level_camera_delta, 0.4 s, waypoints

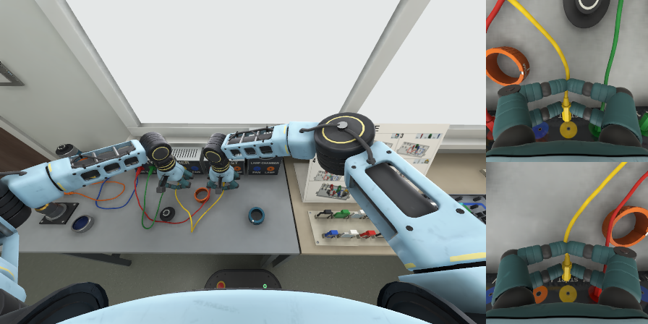R -73 564 316, 0 100 0, -100 0 1, 0, tips 19 -5 106, 19 6 106, -19 10 107, -19 -12 106. L -249 560 319, 0 100 0, -100 0 6, 0, tips 19 5 107, 19 -6 106, -19 -12 106, -19 10 107. Base. Head 0 52. Camera 592, 0 79 61, 100 0 0

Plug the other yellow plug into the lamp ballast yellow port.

R500498516506495500500t500510491i500484485m500481482r500518483 L500500519501499500500t500487489i500517483m500519482r500481482 B500500500 E499500
